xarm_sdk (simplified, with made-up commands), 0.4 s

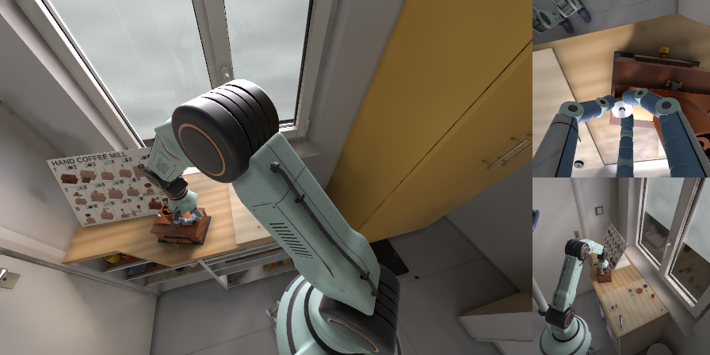R 455 257 124, -1 -1 -100, 83 56 -1, 20, tips 0 -17 146, 18 0 145, -10 16 146. Base. Camera 37 172 733, 57 -31 -76, -48 -88 0
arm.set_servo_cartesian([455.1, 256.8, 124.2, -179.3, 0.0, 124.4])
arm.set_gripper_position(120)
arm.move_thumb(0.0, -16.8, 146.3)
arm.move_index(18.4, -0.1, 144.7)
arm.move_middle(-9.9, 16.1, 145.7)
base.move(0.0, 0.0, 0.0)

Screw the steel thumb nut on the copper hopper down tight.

arm.set_servo_cartesian([455.6, 257.6, 125.9, -179.4, -0.1, 124.2])
arm.set_gripper_position(208)
arm.move_thumb(0.0, -26.2, 145.6)
arm.move_index(25.3, 7.4, 145.9)
arm.move_middle(-20.4, 18.2, 146.0)
